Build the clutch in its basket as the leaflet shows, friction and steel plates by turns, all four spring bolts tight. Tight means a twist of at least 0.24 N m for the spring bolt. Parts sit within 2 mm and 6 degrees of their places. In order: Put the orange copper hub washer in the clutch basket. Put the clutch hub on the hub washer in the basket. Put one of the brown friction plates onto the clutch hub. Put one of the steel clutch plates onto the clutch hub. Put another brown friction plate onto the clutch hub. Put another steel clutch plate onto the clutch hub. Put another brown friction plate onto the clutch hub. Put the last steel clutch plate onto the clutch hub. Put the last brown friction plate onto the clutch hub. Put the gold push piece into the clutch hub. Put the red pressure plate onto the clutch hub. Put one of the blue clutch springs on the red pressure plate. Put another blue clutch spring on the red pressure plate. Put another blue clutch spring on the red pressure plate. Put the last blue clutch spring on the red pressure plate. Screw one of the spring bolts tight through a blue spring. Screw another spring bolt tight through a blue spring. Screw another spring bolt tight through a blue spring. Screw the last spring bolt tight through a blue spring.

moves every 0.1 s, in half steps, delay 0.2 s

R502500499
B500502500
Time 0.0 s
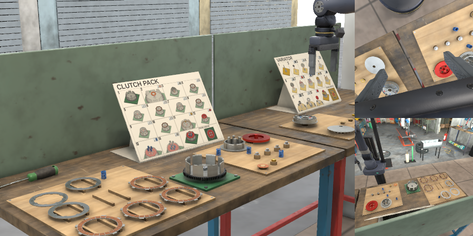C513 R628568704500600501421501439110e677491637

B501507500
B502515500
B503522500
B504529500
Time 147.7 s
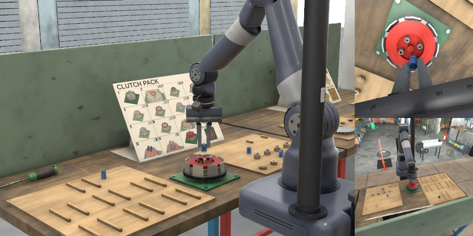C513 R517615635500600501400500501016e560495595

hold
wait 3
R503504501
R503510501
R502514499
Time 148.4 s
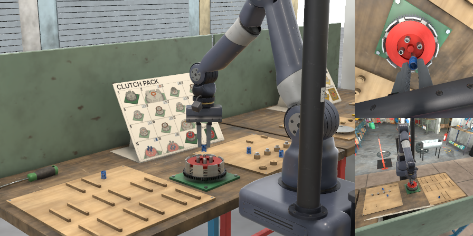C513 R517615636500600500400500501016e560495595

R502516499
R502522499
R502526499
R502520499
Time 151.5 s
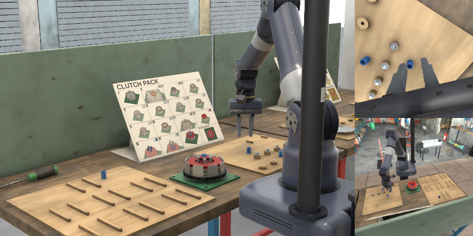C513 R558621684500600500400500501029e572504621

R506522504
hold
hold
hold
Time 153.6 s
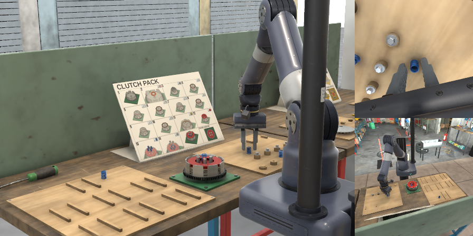C513 R561634687500600500400500501025e572513632

R501500497502500499494
R499498498
R499498498500500500494
hold
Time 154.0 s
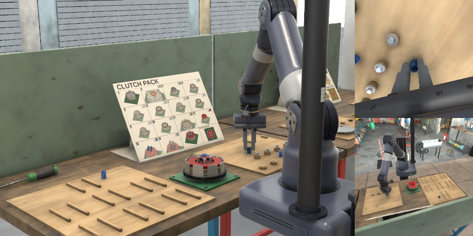C513 R561634688500600501400500501016e572512632

R502500499500500500494
hold
hold
R499478498
R498454494
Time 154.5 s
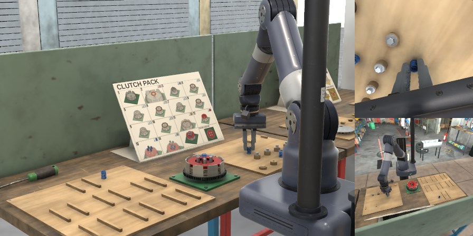C513 R561634687501600501400501501016e572512631

R489430483
R479420467
R466426445
R455444427
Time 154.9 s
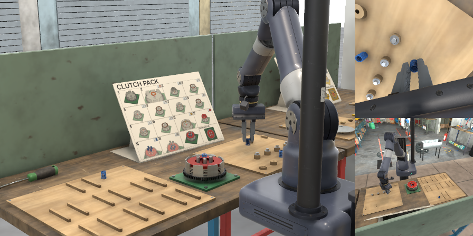C513 R559623685501600501400501501016e573508626

R447466417
R443480413
R442492411
R444498410
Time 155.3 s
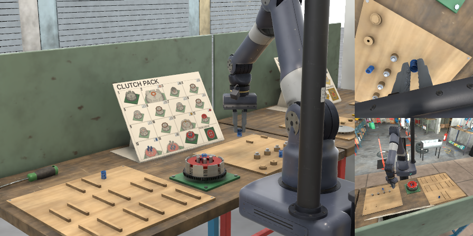C513 R549612670501600501400501501016e571499611

R442500411
R442500411
R442500411
R442500411
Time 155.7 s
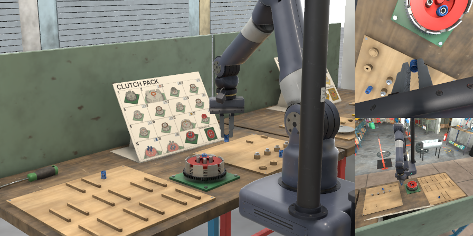C513 R535612650501600501400501501016e568495600

R444504414
R447508417
R459512437
R474514461
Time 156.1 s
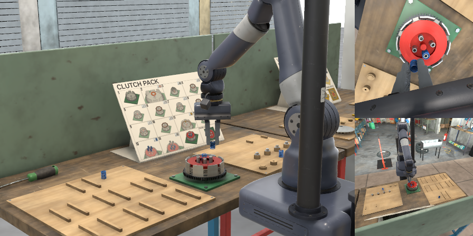C513 R523612631501600501400501501016e565493591

R488510481
hold
hold
R501500502
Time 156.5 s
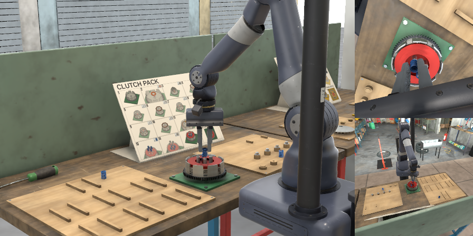C513 R517615624500600501400500501016e562493589

hold
R501504502
R503508501
R503512501
R503516501
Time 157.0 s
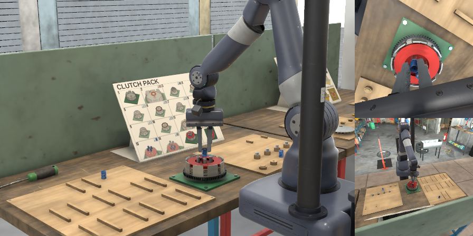C513 R517615624500600501400500501016e562493589

R500522500
R502526499
R502522499
R503512501
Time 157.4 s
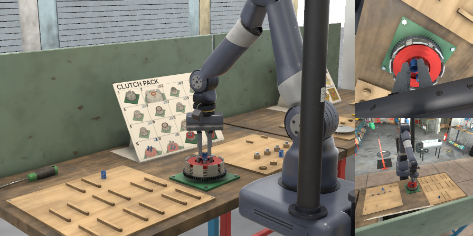C513 R517620624500600501400500501016e558495592

R500504500
hold
R502500499
hold
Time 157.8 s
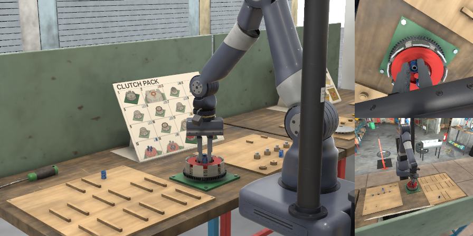C513 R517622624500600501400500501016e557496593

hold
hold
R503500501
hold
hold
R503498501500500500510
R503498501500500500507
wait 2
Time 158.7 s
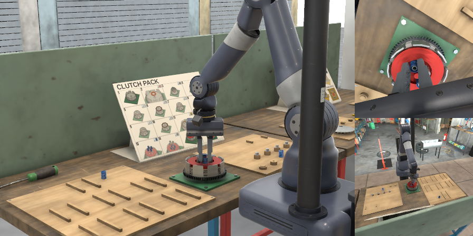C513 R518623624500600501400500501019e557496593

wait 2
R496486501500496500500
R487472501500490500506
R468472501500480500500
R449482502500470500500
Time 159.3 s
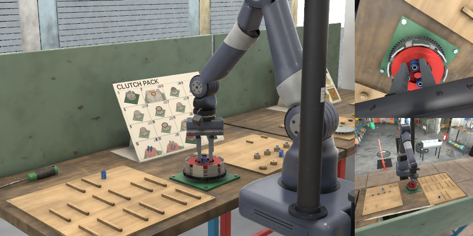C513 R517621624500600501400500500023e558495593

R437490503498464501500
R435494503498464501500
R435498503500466500500
R433498504501464502500
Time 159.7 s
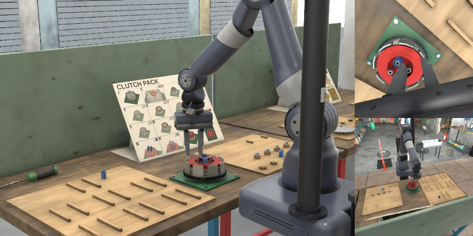C513 R507617625500600500402500479029e555496592

R435498503501464502500
R433498504500464500500
R436500505500466500500
R435500503498464501500
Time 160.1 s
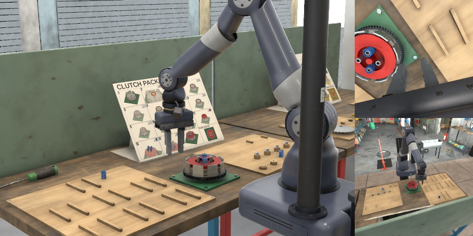C513 R492617626500600501411500454029e546500594

R435498503499464503500
R435498503501464502500
R437500503500466500500
R436500505500466500500
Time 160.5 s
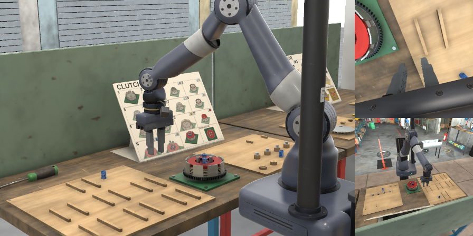C513 R478617627500600500427500432029e537506596

R433500504501464502500
R435500503501464502500
R437504503500464500500
R437506503500464500500
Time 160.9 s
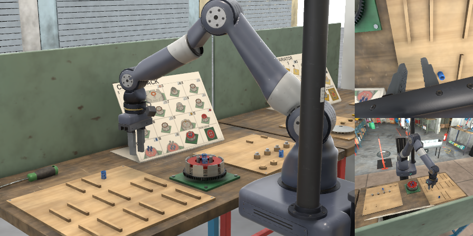C513 R463617628500600501447501415029e528513597

R438512505501466502500
R440516506499466503500
R446526504499464503500
R456534502501468502500
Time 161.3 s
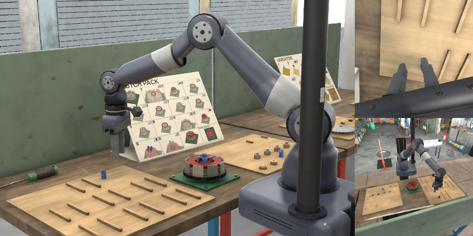C513 R449619629500600501472501404029e519523599

R472534500500474500500
R489526500500482500500
R498514501501492502500
hold
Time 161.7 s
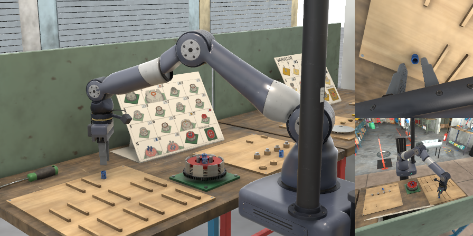C513 R439626629500600500495500400029e512534600

hold
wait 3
R504496500
hold
hold
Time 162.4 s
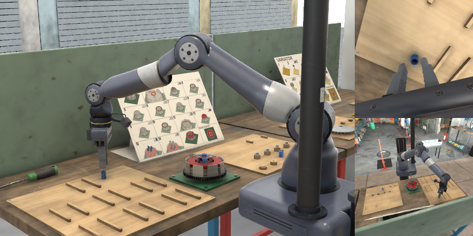C513 R438628629500600500499500400029e511536600

hold
R497510499
R493522498
R495528498
R501526497
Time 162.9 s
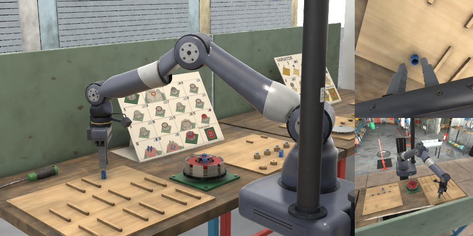C513 R438628629500600500499500400029e511536601

R504516499
hold
hold
R503496501500500500494
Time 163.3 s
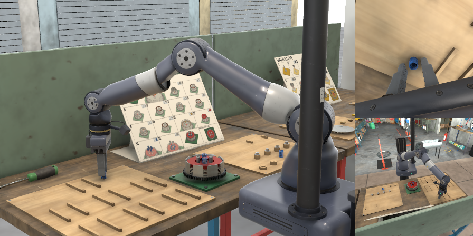C513 R437634629500600500499500400029e509539601

hold
R502498499500500500494
R502498499500500500494
R502498499500500500494
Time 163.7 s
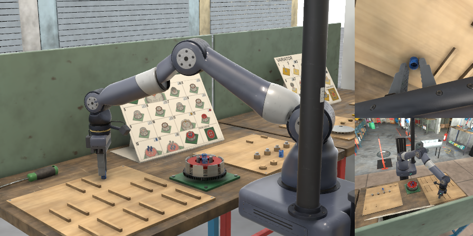C513 R437634629500600500499500400023e509539601

R502498499501500502494
hold
R504498499500500500494
hold
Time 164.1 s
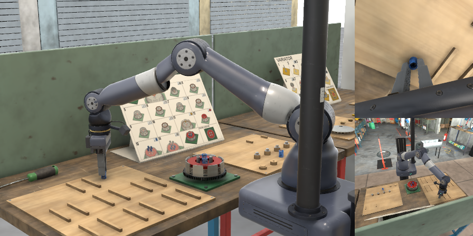C513 R437634629500600501499501400016e509539601

hold
R504478500
R507454502
R522430500
R539422500
